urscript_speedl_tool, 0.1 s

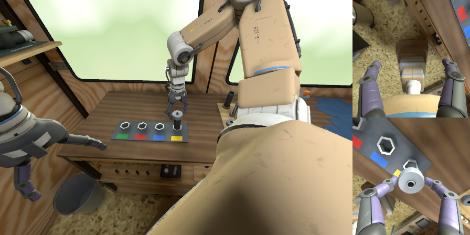R 6 412 430, 1 100 0, 80 -1 60, 52, tips 0 -34 146, 0 34 146. L -252 289 115, 0 100 0, 62 0 79, 126, tips 0 75 146, 0 -74 147. Base. Head -52 45. Camera 542, 0 71 70, 100 0 0

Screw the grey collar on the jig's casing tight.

speedl(in_tool([0.003, 0.003, 0.001, 0.01, -0.01, 0.94]), a=5) # right
rq_move(185) # right
set_thumb([0.000, 0.000, 0.000]) # right
set_index([0.000, -0.011, 0.000]) # right
speedl(in_tool([0.000, 0.000, 0.000, 0.00, 0.00, 0.00]), a=5) # left
rq_move(0) # left
set_thumb([0.000, 0.000, 0.000]) # left
set_index([0.000, 0.000, 0.000]) # left
set_base([0.000, 0.000, 0.00])
set_head([0.00, 0.00])
